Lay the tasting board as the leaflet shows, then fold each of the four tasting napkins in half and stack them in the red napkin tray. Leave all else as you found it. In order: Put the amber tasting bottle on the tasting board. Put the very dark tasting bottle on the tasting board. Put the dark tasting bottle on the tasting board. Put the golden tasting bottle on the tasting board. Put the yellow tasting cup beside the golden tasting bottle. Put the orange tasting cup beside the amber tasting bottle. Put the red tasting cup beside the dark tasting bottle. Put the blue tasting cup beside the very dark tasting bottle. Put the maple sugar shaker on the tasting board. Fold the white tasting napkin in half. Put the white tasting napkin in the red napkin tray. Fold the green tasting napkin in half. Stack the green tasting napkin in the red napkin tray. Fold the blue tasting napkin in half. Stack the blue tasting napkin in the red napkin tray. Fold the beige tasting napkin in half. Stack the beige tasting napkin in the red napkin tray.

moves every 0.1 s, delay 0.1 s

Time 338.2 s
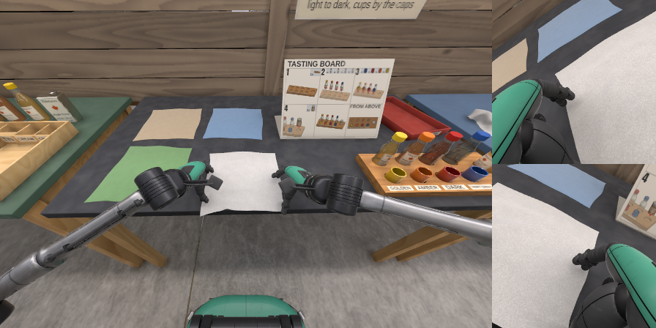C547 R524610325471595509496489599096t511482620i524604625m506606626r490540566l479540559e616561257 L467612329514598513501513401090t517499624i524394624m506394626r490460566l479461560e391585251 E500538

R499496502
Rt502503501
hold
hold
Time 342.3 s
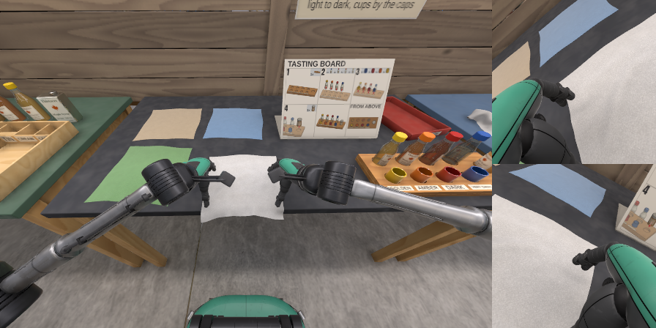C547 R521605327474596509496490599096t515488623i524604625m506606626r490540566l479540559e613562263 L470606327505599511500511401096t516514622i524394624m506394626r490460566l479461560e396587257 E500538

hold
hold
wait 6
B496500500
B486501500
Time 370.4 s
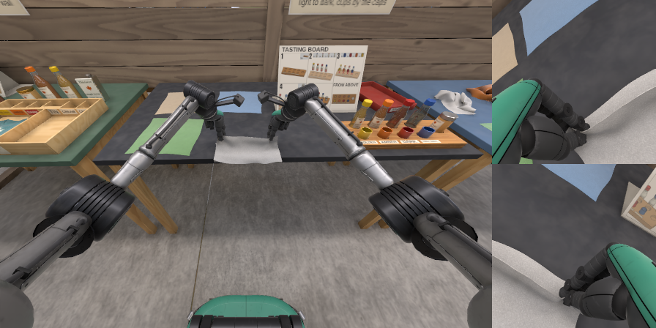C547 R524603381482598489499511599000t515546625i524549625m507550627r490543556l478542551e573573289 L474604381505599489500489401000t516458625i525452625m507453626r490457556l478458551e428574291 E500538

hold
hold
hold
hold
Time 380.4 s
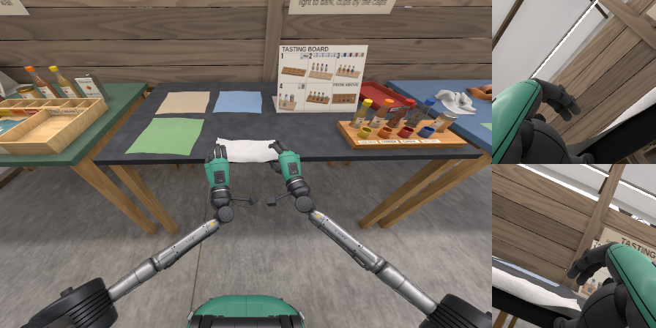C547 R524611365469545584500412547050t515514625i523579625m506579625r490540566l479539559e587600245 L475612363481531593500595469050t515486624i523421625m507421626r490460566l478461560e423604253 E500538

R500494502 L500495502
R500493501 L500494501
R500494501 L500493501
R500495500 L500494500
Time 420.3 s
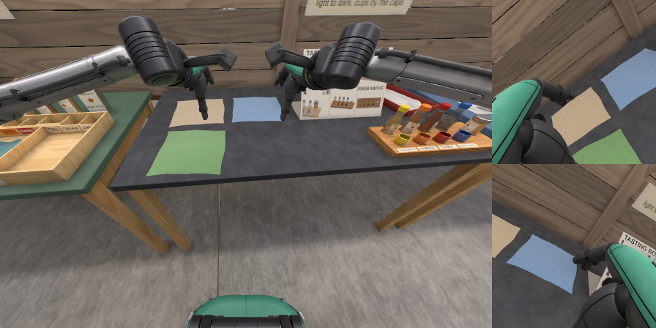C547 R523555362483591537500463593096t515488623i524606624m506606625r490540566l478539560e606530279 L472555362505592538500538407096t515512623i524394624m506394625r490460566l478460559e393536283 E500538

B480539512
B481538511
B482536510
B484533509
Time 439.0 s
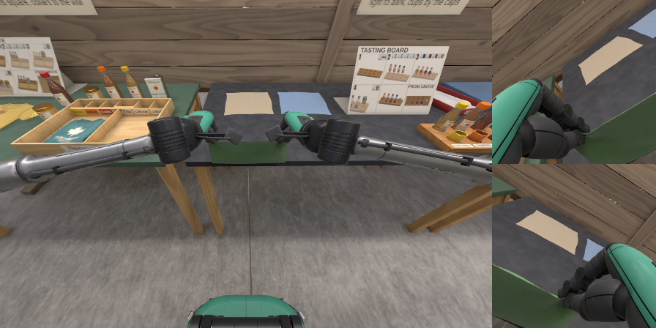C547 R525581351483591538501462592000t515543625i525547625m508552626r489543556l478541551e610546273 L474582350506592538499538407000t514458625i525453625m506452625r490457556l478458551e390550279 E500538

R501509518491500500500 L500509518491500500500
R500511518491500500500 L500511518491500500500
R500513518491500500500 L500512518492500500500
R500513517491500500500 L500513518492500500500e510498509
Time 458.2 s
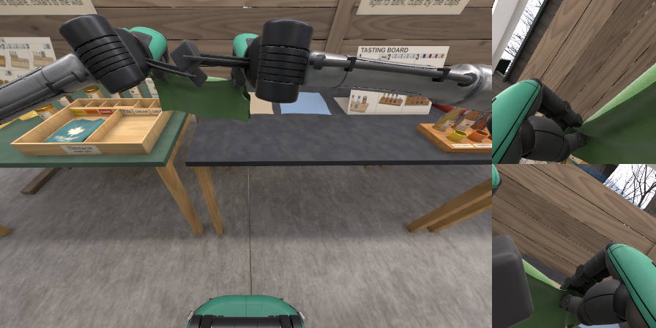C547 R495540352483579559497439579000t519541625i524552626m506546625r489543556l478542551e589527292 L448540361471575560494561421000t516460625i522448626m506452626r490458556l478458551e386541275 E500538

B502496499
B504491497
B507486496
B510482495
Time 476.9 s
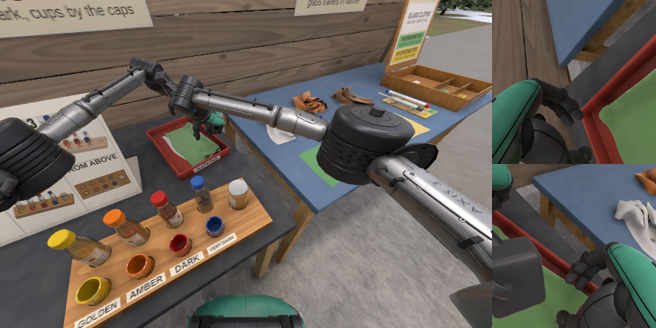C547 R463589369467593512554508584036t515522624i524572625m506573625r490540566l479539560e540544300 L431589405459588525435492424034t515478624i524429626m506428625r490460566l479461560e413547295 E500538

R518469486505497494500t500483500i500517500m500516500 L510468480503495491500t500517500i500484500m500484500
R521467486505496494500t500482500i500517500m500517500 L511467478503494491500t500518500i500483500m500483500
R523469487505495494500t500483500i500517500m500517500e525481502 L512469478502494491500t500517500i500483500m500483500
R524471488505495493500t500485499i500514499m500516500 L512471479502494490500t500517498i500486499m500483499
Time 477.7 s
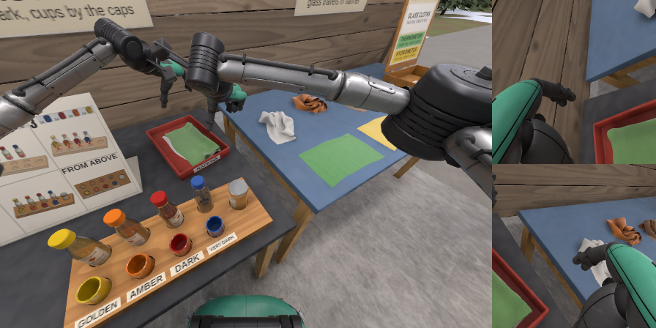C547 R482565360480595524542486590096t515488623i524606624m506606625r490540566l479539560e561532301 L441565388479594528451514414096t515512623i524395625m507394625r490460566l479461560e396544285 E500538

R528487496505493495500e531492493 L517488478503492490500e490498491
R529489498505492495500e532493491 L518489479503492490500
R530490499505492496500e533496489 L520489479503492491500
R531491500505492496500e534498487 L522492480502491491500
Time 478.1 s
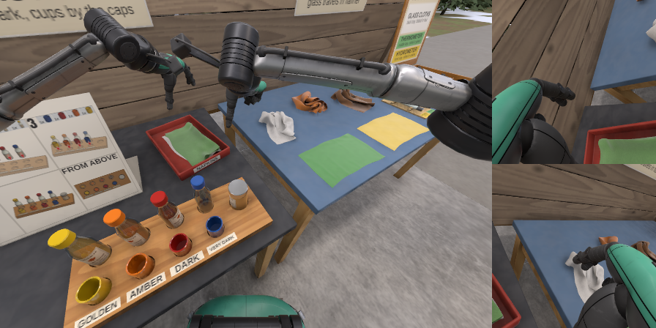C547 R494560358484594530531476592096t515488623i524606624m506606625r490540566l479539560e575529298 L449560379489595530464525410096t515513623i524394624m507394626r490460566l479461560e391543281 E500538

R532492502504491496500e536499484 L523492481502491491500
R534494503504491497500e535502482 L525493482503491491500
R535494504504491497500e536502479 L526494482503491491500
R535495505504490497500e534502477 L527496482502490491500
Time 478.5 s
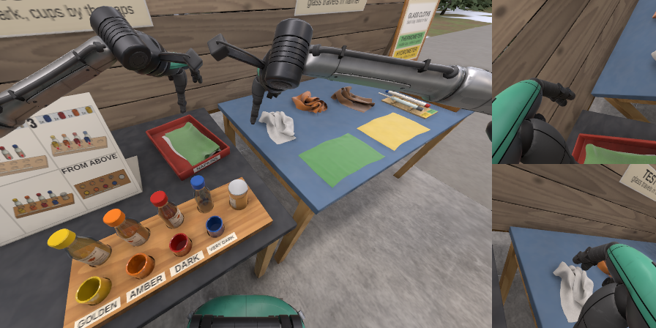C547 R508557359484593534517469593096t515488623i524606624m506606625r490540566l479539560e590528291 L460557370498594534481533407096t515512623i524394624m507394626r490460566l479461560e391544281 E500538

R534496507504490497500 L527497483502490491500
R530498507504491498500 L524498485502492492500
R524499505503493498500 L519499488502494494500
R513499503501496499500 L510499494
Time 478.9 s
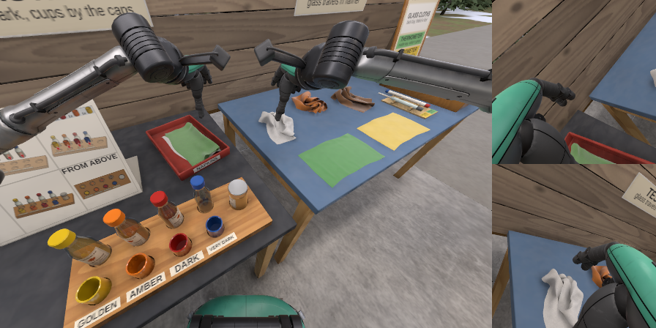C547 R522556362483591537503463593096t515488623i524606624m506606625r490540566l479539560e603530282 L470555364505593537497537407096t515512623i524394624m507394626r490460566l479461560e395546284 E500538

L503500498
hold
hold
hold
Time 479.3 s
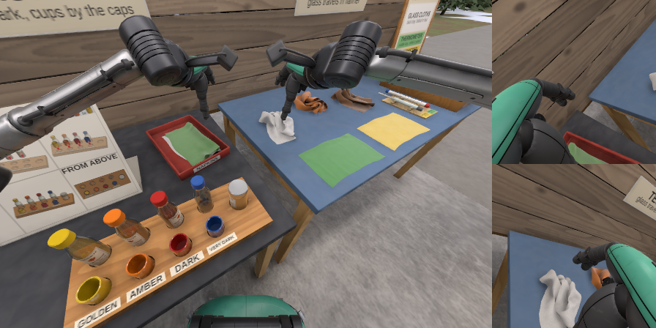C547 R524555362483591537501463593096t515488623i524606624m506606625r490540566l479539560e606531279 L472555363506593537499538407096t515512623i524394624m507394626r490460566l479461560e396547285 E500538

hold
B499501501
L500499500 B494505503
B485511507
B476518511
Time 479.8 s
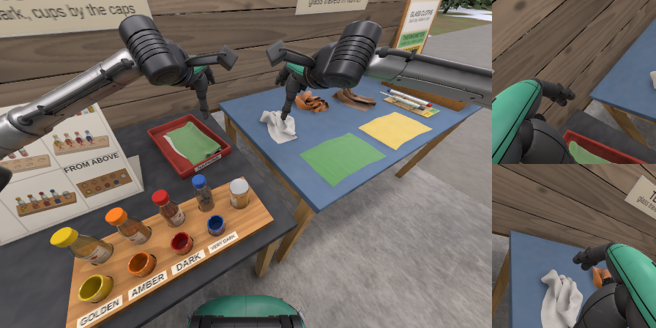C547 R524556362483592536501463593096t515488623i524606624m506606625r490540566l479539560e605531278 L472556363505593537499537407096t515512623i524394624m507394626r490460566l479461560e396547285 E500538

B468523514
B462527517
B458530519
B456532520
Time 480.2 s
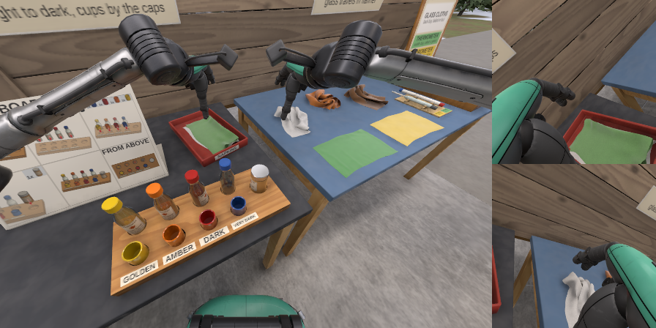C547 R524555362483591537501463593096t515488623i524606624m506606625r490540566l479539560e608531280 L472555363505593537499537407096t515512623i524394624m507394626r490460566l479461560e399547288 E500538

B455532520
B457530520
L500500499500499500500 B462527518
B468523515
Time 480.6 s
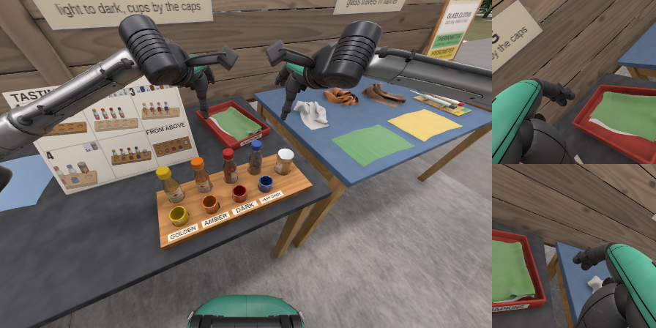C547 R524555363483591537501463593096t515488623i524606624m506606625r490540566l479539560e608531281 L472555363506592538499538407096t515512623i524394624m507394626r490460566l479461560e399547288 E500538

B476518511
B484512507
hold
B498504502
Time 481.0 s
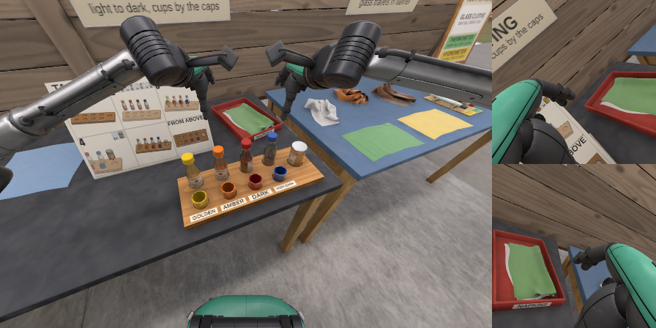C547 R524555363483591537501463593096t515488623i524606624m506606625r490540566l479539560e607531280 L472555363506593538500538407096t515512623i524394624m507394626r490460566l479461560e397547286 E500538

L503500502 B499508503
B498515506
B498521508
B497527511
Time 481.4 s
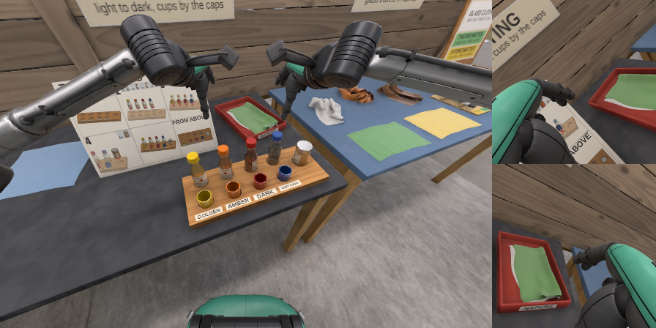C547 R524555362483591537501463593096t515488623i524606624m506606625r490540566l479539560e606531278 L472555363505593537500537407096t515512623i524394624m507394626r490460566l479461560e397547286 E500538

B496532513
B495537515
B494542517
B493547519
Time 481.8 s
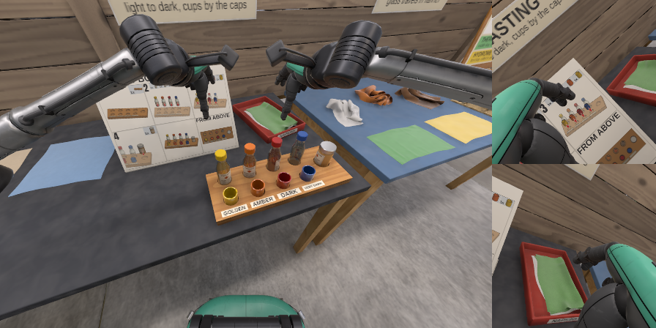C547 R524555362483591537501463593096t515488623i524606624m506606625r490540566l479539560e608531278 L472555363505593537500537407096t515512623i524394624m507394626r490460566l479461560e399547286 E500538

B493551520
B492554521
B492557523
B491559524
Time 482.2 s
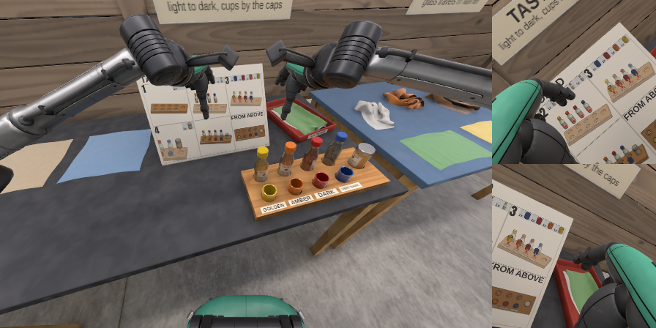C547 R524555362483591537501463593096t515488623i524606624m506606625r490540566l479539560e609531278 L472555363505593537500537407096t515512623i524394624m507394626r490460566l479461560e400547286 E500538

B491560524
B491561525
B491562525
B491562525
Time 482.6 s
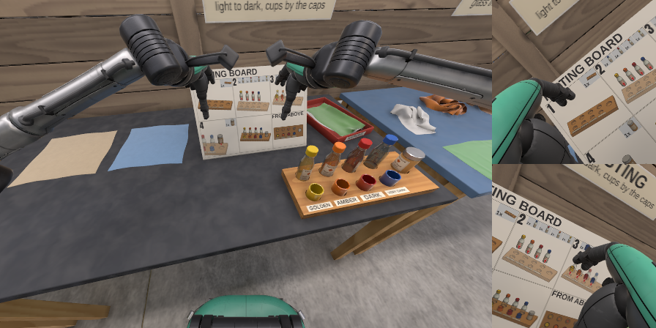C547 R524555362483591537501463593096t515488623i524606624m506606625r490540566l479539560e609531278 L472555363505593537500537407096t515512623i524394624m507394626r490460566l479461560e400547287 E500538

B491561524
B491559524
B491556523
B492553522
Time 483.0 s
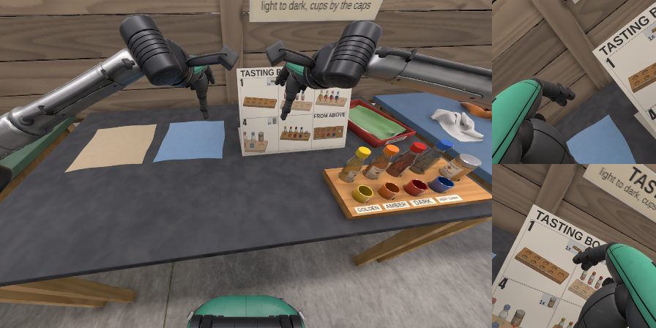C547 R524555362483591537501463593096t515488623i524606624m506606625r490540566l479539560e610531278 L472555363505593537500537407096t515512623i524394624m507394626r490460566l479461560e400547286 E500538

B493550520
B494547519
B494542517
B495537515
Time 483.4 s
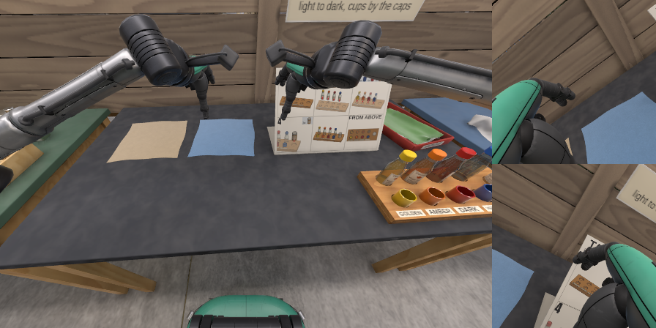C547 R524555362483591537501463593096t515488623i524606624m506606625r490540566l479539560e609531278 L472555363505593537500537407096t515512623i524394624m507394626r490460566l479461560e399547286 E500538

B495532513
B496526510
B497520508
B499514506
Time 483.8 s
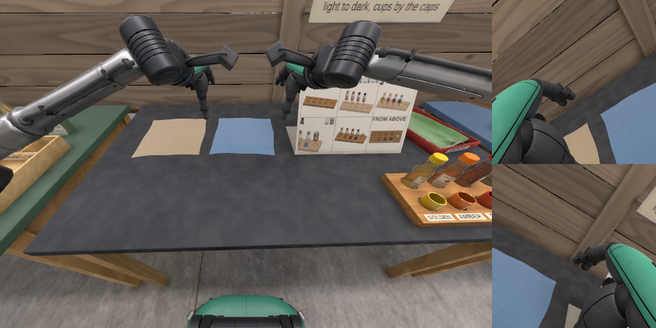C547 R524555363483591537501463593096t515488623i524606624m506606625r490540566l479539560e607531279 L472555363506593537500537407096t515512623i524394624m507394626r490460566l479461560e398547286 E500538

B499508503
hold
hold
hold
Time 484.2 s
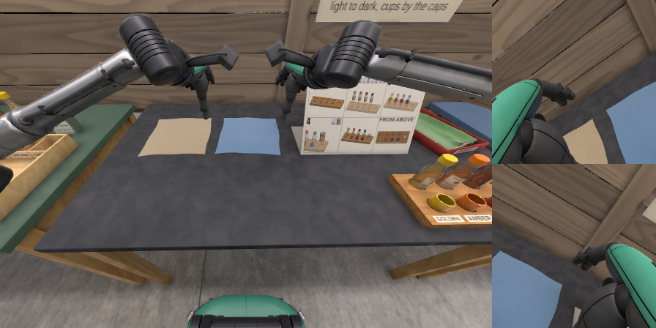C547 R524555362483591537501463593096t515488623i524606624m506606625r490540566l479539560e606531279 L472555363505593537500537407096t515512623i524394624m507394626r490460566l479461560e397547285 E500538

hold
hold
hold
hold
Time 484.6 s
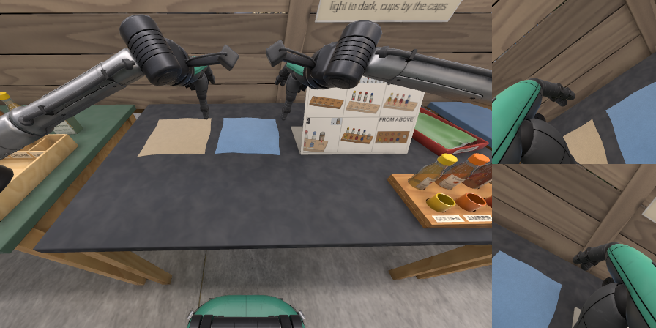C547 R524555362483591537501463593096t515488623i524606624m506606625r490540566l479539560e606531279 L472555363505593537500537407096t515512623i524394624m507394626r490460566l479461560e397547285 E500538

hold
hold
hold
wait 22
R500507506499500499500 L500507507499500499500
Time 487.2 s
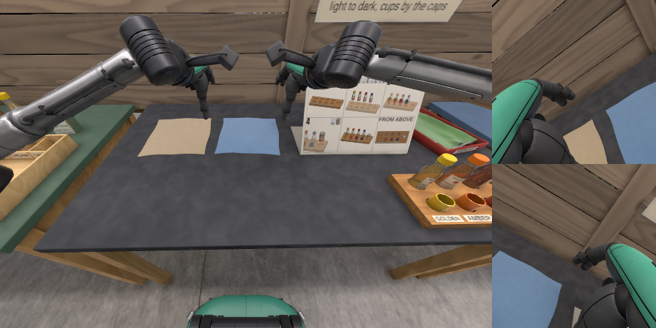C547 R524555362483591537501463593096t515488623i524606624m506606625r490540566l479539560e606531279 L472555363505593537500537407096t515512623i524394624m507394626r490460566l479461560e396547285 E500538

R501515513498501498500 L501516515497501498500
R501524521496501497500 L501525523496501497500
R501529525495501496500 L502529527496501496500
R502530526495501496500 L501530528496501496500
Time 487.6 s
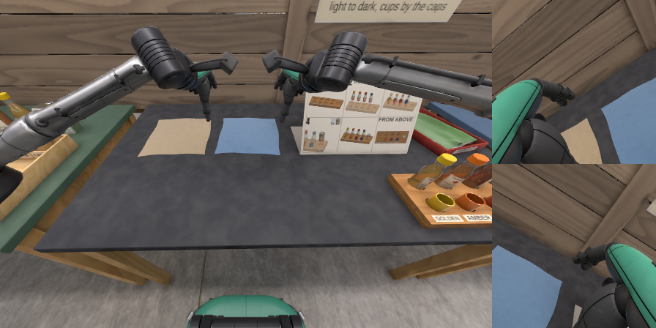C547 R524561368486593534501466594096t515488623i524606624m506606625r490540566l479539560e603533282 L473561368508594534500534406096t515512623i524394624m507394626r490460566l479461560e398549286 E500538

R502529524496501497500 L501530526495501496500
R501529522496501497500e486505511 L501529524496501497500
R501529521496500497500 L502528523496501497500
R501526521497500498500 L501527523496500497500e512505506
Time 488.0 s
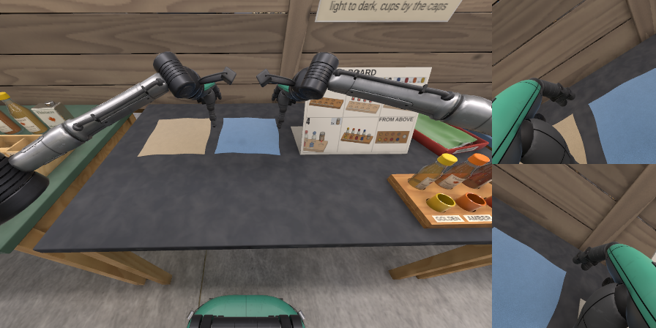C547 R525574378491596527500473596096t515488623i524606624m506606625r490540566l479539560e596536287 L474575379513595527500527404096t515512623i524394624m507394626r490460566l479461560e403554288 E500538

R501526519497501498500 L501527521496500498500
R501526517496501499500 L501526519497501498500
R500526516496500499500 L501526517497501498500
R500525515497500499500 L500525515497500499500
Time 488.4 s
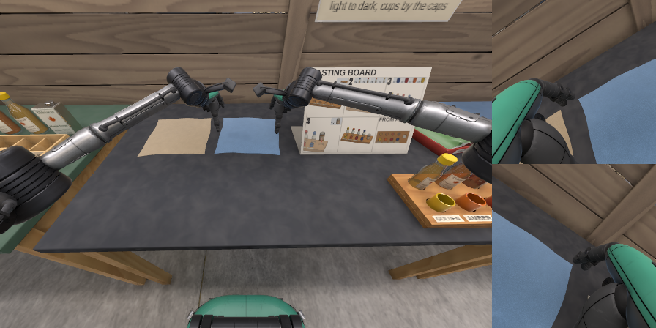C547 R526586386494598521500479598096t515488623i524606624m506606625r490540566l479539560e590539292 L474586388517596520500521402096t515512623i524394624m507394626r490460566l479461560e409556291 E500538

R500524514497500499500 L500524514497500500500
R501524513497501500500 L500525514497500500500
R500524513497501500500e483507507 L500525513497499500500
R500523512497500500500 L500523512497499500500
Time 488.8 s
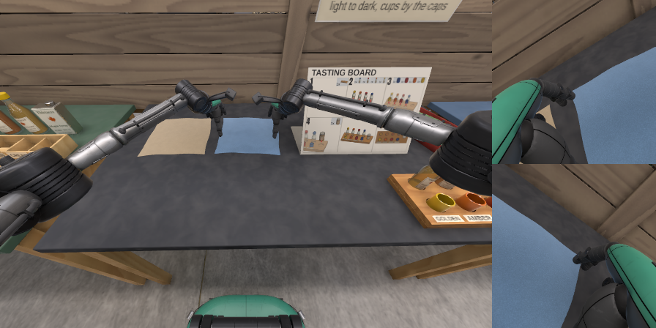C547 R526597392495599515500485599096t515488623i524606624m506606625r490540566l479539560e583544295 L474597394518597515499516401096t515512623i524394624m507394626r490460566l479461560e415559294 E500538

R499520511497500500500 L500521510497500500500
R500518507498500500500 L500518508498500500500
R500516504 L500515505499500500500
R500513502500500500500 L500512503
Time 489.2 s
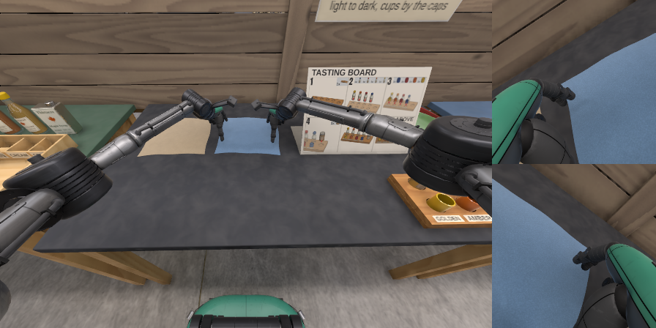C547 R526606396495599510500490599096t515488623i524606624m506606625r490540566l479539560e576547297 L474607398517598511500511401096t515512623i524394624m507394626r490460566l479461560e422561295 E500538

R499510501 L500510501
R500508501 L499508500
R500507500 L500507500
R500504500 L500505500
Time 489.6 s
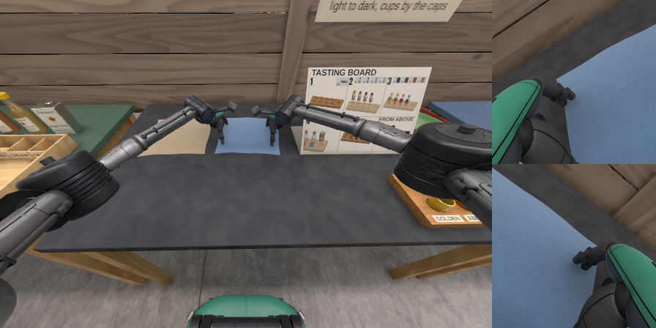C547 R526611397495599510500490599096t515488623i524606624m506606625r490540566l479539560e574549297 L474612399517598510500511401096t515512623i524394624m507394626r490460566l479461560e424562295 E500538

R500503500
L500502500
hold
Rt501500500
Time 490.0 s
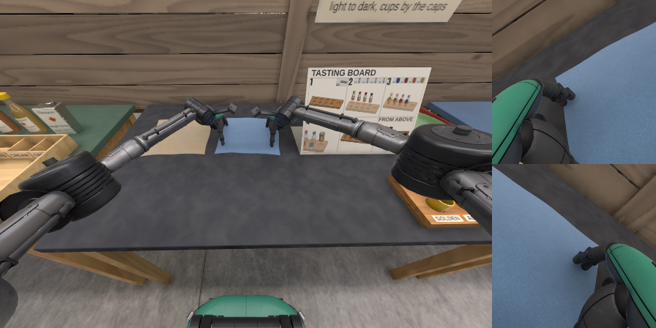C547 R526612397495599510500490599096t515488623i524606624m506606625r490540566l479539560e574550298 L474613400518598510500511401096t515512623i524394624m507394626r490460566l479461560e425562296 E500538

hold
hold
Lt501500500
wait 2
Rt502502500
Rt502504501
R500503499 L500502499
R500502497t502504501 L500502496
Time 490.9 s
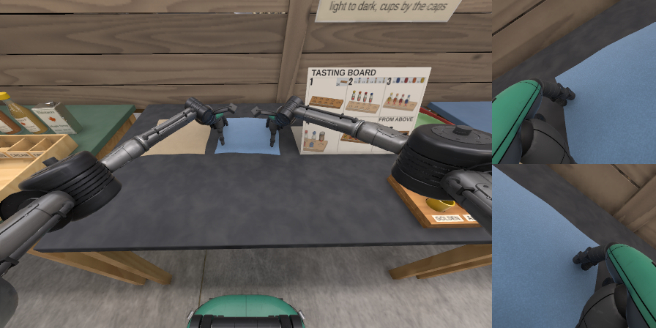C547 R526612397495599510500490600096t515488622i524606624m506606625r490540566l479539560e574550298 L474613400517598510500511401096t515512623i524394624m507394626r490460566l479461560e425562296 E500538

R500503495 L500502494t501500500e492499498
R500503494 L500502491
R500503492 L500502489
R500503491 L500503488t501504499
